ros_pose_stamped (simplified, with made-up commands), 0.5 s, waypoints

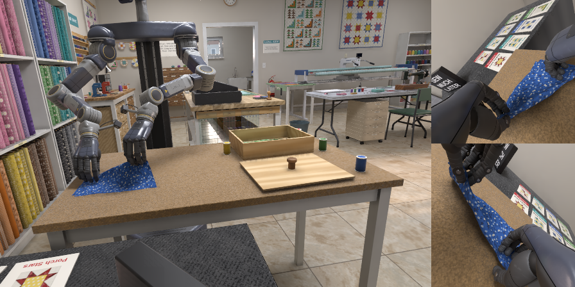R 600 -183 16, 8 1 -100, 99 7 8, 27, tips 16 29 123, 21 70 125, 4 71 125, -13 69 122, -28 71 110. L 647 -32 74, 6 -3 -100, -90 44 -7, 0, tips 16 -42 122, 21 -57 124, 4 -59 125, -13 -54 122, -28 -57 109. Base. Camera 1502 119 360, -95 14 -28, 16 99 -5
right_pose: {position: {x: 0.6000, y: -0.1831, z: 0.0158}, orientation: {x: 0.682, y: 0.730, z: 0.029, w: 0.027}}
right_gripper: {position: 0.0268}
right_thumb: {thumb_x: 0.0157, thumb_y: 0.0286, thumb_z: 0.1232}
right_index: {index_x: 0.0212, index_y: 0.0696, index_z: 0.1250}
right_middle: {middle_x: 0.0040, middle_y: 0.0712, middle_z: 0.1251}
right_ring: {ring_x: -0.0127, ring_y: 0.0686, ring_z: 0.1215}
right_little: {little_x: -0.0278, little_y: 0.0708, little_z: 0.1096}
left_pose: {position: {x: 0.6474, y: -0.0317, z: 0.0739}, orientation: {x: -0.531, y: 0.847, z: -0.029, w: 0.019}}
left_gripper: {position: 0.0003}
left_thumb: {thumb_x: 0.0156, thumb_y: -0.0423, thumb_z: 0.1222}
left_index: {index_x: 0.0206, index_y: -0.0566, index_z: 0.1243}
left_middle: {middle_x: 0.0043, middle_y: -0.0585, middle_z: 0.1245}
left_ring: {ring_x: -0.0127, ring_y: -0.0542, ring_z: 0.1215}
left_little: {little_x: -0.0278, little_y: -0.0567, little_z: 0.1093}
base: {forward: 0.0000, left: 0.0000, turn_left: 0.000}

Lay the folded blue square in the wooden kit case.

right_pose: {position: {x: 0.6017, y: -0.1827, z: 0.0169}, orientation: {x: 0.682, y: 0.730, z: 0.030, w: 0.028}}
right_gripper: {position: 0.0254}
right_thumb: {thumb_x: 0.0149, thumb_y: 0.0306, thumb_z: 0.1231}
right_index: {index_x: 0.0207, index_y: 0.0681, index_z: 0.1252}
right_middle: {middle_x: 0.0040, middle_y: 0.0688, middle_z: 0.1251}
right_ring: {ring_x: -0.0128, ring_y: 0.0656, ring_z: 0.1216}
right_little: {little_x: -0.0279, little_y: 0.0670, little_z: 0.1096}
left_pose: {position: {x: 0.6472, y: -0.0317, z: 0.0742}, orientation: {x: -0.530, y: 0.847, z: -0.029, w: 0.019}}
left_gripper: {position: 0.0000}
left_thumb: {thumb_x: 0.0157, thumb_y: -0.0455, thumb_z: 0.1211}
left_index: {index_x: 0.0204, index_y: -0.0546, index_z: 0.1237}
left_middle: {middle_x: 0.0043, middle_y: -0.0579, middle_z: 0.1242}
left_ring: {ring_x: -0.0127, ring_y: -0.0546, ring_z: 0.1215}
left_little: {little_x: -0.0277, little_y: -0.0567, little_z: 0.1093}
base: {forward: 0.0000, left: 0.0002, turn_left: 0.000}
